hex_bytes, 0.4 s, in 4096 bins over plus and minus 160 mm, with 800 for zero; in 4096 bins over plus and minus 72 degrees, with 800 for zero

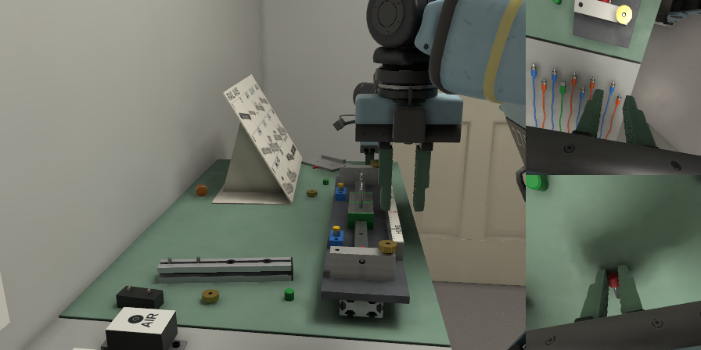R 270 391 1296, 0 100 0, 23 0 97, 14. L 157 201 566, 0 100 0, 98 0 -18, 26. Base. Camera 1268, -1 28 96, 100 3 0

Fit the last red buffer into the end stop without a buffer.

8087806578007FF798FFB800800800800800800C2F800800800
